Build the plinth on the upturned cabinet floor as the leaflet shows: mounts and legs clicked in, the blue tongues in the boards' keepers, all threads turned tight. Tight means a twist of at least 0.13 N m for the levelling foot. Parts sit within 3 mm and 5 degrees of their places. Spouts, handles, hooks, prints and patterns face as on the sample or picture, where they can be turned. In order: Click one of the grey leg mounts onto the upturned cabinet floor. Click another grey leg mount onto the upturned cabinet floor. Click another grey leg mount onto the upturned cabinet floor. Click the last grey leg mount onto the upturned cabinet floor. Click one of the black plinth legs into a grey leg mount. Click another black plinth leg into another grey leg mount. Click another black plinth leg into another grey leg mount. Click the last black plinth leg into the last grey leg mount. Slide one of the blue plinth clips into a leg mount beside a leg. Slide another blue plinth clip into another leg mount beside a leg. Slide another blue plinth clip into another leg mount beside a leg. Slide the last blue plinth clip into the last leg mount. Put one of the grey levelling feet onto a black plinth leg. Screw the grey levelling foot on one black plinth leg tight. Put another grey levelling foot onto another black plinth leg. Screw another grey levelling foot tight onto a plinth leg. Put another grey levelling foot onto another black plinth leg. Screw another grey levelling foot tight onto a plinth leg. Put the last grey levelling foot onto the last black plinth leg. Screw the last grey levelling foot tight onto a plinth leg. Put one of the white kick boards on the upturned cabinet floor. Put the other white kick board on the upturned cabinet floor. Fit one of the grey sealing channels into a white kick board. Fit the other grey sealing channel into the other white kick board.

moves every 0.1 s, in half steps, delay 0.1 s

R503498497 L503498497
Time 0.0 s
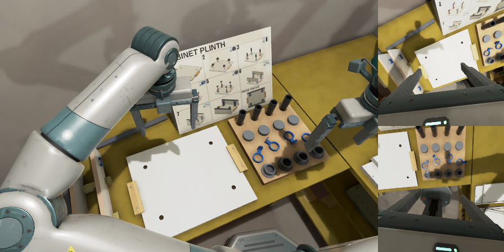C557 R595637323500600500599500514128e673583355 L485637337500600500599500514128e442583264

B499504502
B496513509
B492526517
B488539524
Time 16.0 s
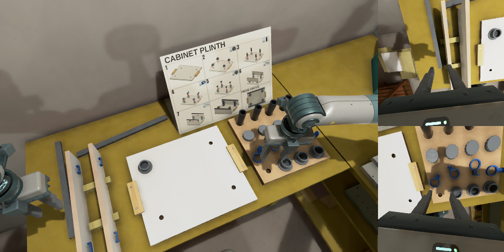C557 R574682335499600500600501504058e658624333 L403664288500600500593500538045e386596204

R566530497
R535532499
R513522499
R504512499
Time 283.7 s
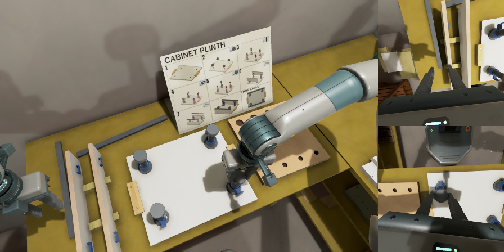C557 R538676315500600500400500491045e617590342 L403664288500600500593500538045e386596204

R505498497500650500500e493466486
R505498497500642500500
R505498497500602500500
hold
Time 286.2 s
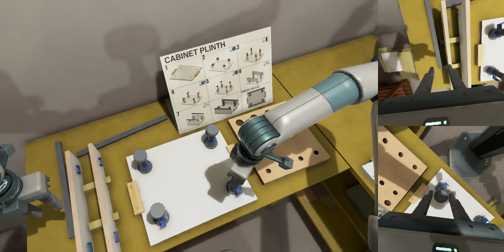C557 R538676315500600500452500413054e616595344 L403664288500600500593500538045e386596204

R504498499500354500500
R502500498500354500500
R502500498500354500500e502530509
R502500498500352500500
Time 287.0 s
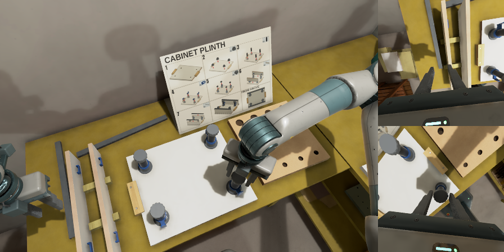C557 R538676314500600500592500460054e617605346 L403664288500600500593500538045e386596204

R502500498500352500500e497526505
R502500498500352500500
R504500499500354500500
R502498498500378500500e497518504
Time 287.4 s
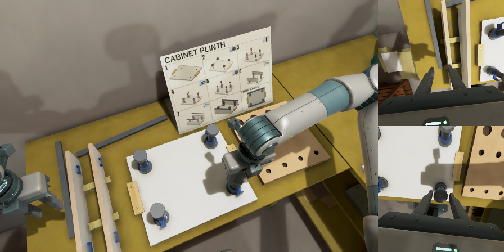C557 R538676314500600500591500541054e617609347 L403664288500600500593500538045e386596204

R502498500502422500500
hold
R502498498
R502498498500496500495
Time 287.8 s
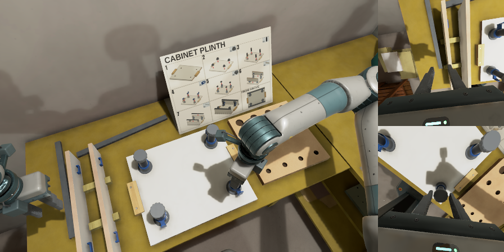C557 R538676315500600500557500582054e616611348 L403664288500600500593500538045e386596204

hold
hold
R502500498500500500495
hold
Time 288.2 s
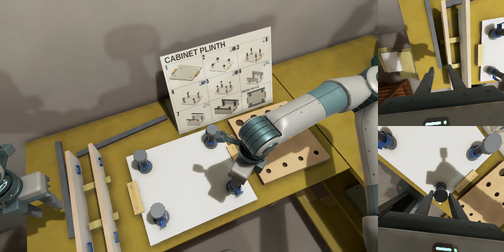C557 R538676315500600500556500583049e616611348 L403664288500600500593500538045e386596204

R504500499500500500495
hold
R502500498500500500495
R502500498500526500500
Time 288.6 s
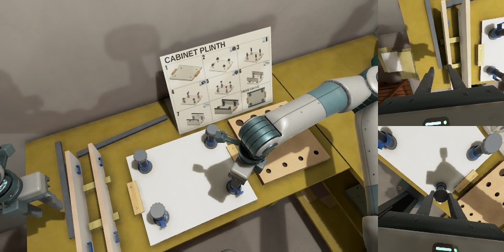C557 R538676314500600500556500583044e616611348 L403664288500600500593500538045e386596204

R502500500500570500500
R502500500500610500500
R504500501500634500500e503480496
R504500501500644500500
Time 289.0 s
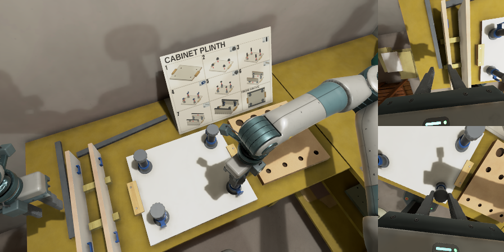C557 R538676314500600500583500555044e616610347 L403664288500600500593500538045e386596204

R504500501500646500500
R504500501502648500500e501474494
R504500501502648500500
R504500501502648500500
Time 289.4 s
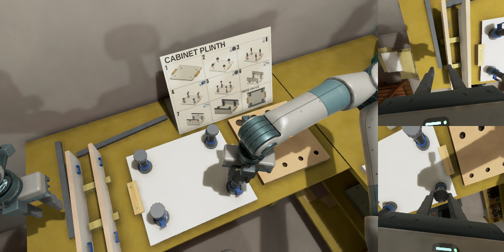C557 R538676314500600500594500466044e617605346 L403664288500600500593500538045e386596204

R504500501500648500500e502470492
R504500501500648500500
R506500499500648500500
R506500499502648500500
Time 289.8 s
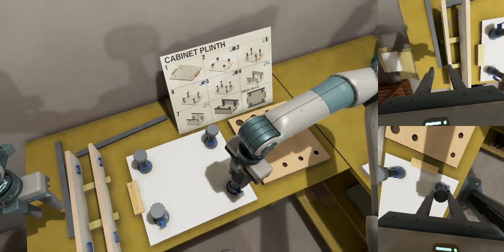C557 R538677314500600500538500407044e617601345 L403664288500600500593500538045e386596204

R506500499500648498500e497472493
R506500499500646498500
R506500499500646498500
R506500499500648498500e496470491
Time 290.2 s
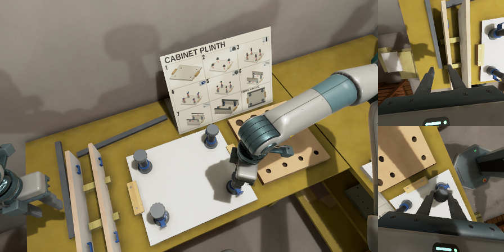C557 R538677315500600500467500406044e617598344 L403664288500600500593500538045e386596204

R506500499500648498500
R506500499500648498500
R505500497500648498500e494468491
R505500497500648498500
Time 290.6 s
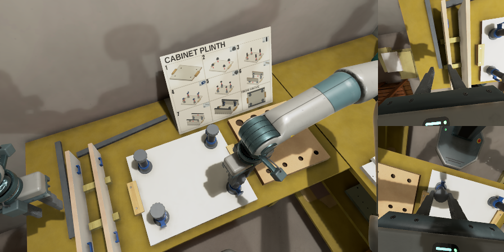C557 R538677315500600500408500461045e617593343 L403664288500600500593500538045e386596204

R504500499500654500500
R504500501500656500495e495466487
R506500501500656500500
R506500501500632498500
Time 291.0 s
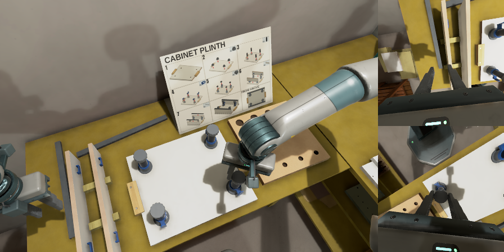C557 R538677314500600500408500539046e616588341 L403664288500600500593500538045e386596204

R506500501500588498500
R506498501500544500495
R504498499500520500500
hold
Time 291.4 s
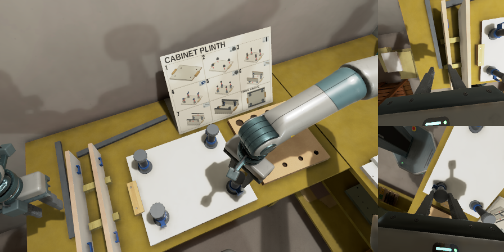C557 R538677315500600500434500575045e616584340 L403664288500600500593500538045e386596204

hold
hold
R504498499500506500504
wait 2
R504498499500506500515
hold
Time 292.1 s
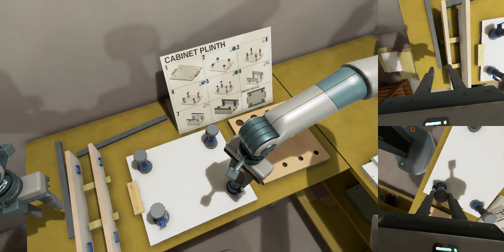C557 R538677315500600500435500576045e616584340 L403664288500600500593500538045e386596204

hold
hold
R500492498
R500480498
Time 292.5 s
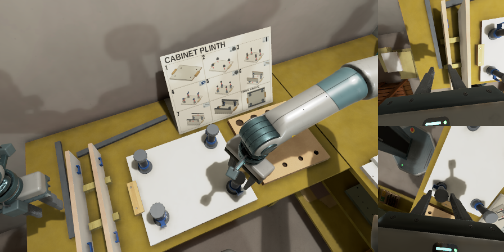C557 R538677314500600500437500578060e616584339 L403664288500600500593500538045e386596204

R509464504
R524450513
R549444531
R577446551e600500472
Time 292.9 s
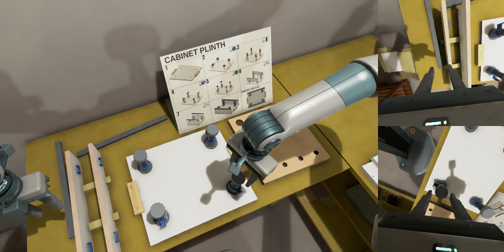C557 R540671316500600500437500578060e618582338 L403664288500600500593500538045e386596204

R600452568e623514466 L511498498
R615462577e631526462 L522500494
R618468580e629536459 L546504487
R622472581e620540455 L574508479
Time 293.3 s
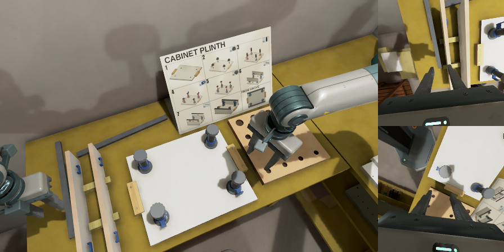C557 R556664327499600500437500578060e637583333 L404664288500600500593500538045e386596204

R622474581 L602514470
R624478581 L622518464
R620484580 L630520464
R615492577 L628522463e511476535
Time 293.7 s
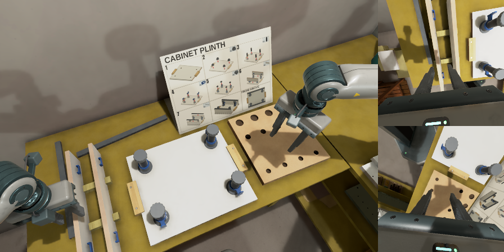C557 R575660340499600499437500578060e657591325 L421667283499600501593501538045e387595205

R595502565 L607522469
R566512544 L577522475
R539514527 L546518483
hold
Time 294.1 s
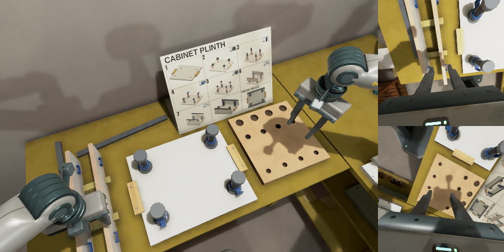C557 R590660350499600499437500578060e669598319 L437670279499600500593501538045e388591210

hold
hold
hold
hold
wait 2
